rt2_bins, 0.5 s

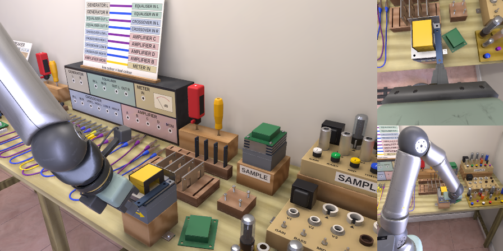R 356 -311 126, 52 0 -86, 0 -100 0, 0. Camera 22 -727 539, 72 56 -41, 61 -79 -3

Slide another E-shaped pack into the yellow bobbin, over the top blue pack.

0 141 128 128 128 128 128 255
